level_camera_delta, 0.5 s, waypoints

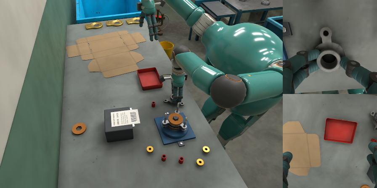R 22 443 888, 0 100 0, 39 0 -92, 126, tips 0 -75 146, 12 74 147, -12 74 147. L 152 681 685, -1 100 -1, -8 1 100, 32, tips 0 24 144, 12 -25 146, -12 -24 146. Base. Camera 715, -1 70 72, 100 1 0

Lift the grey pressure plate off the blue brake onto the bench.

R500501500 L500511499500500500507t500505500i500496500m500496500 B500500500
